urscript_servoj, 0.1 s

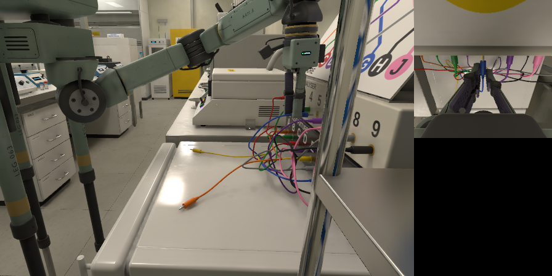R joints -41 109 74 84 -105 -105 -52, 767 -35 182, 5 0 -100, 8 -100 0, 10. Torso joints 618. Base. Camera 638 -609 309, -12 94 -33, 99 13 0
servoj([-0.7192, 1.8970, 1.2877, 1.4705, -1.8369, -1.8370, -0.9132])
rq_move(233)
set_torso([0.618])
set_base([0.000, 0.000, 0.0000])

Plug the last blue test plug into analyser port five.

servoj([-0.7134, 1.8963, 1.2905, 1.4573, -1.8337, -1.8382, -0.9068])
rq_move(255)
set_base([0.000, 0.000, -0.0002])
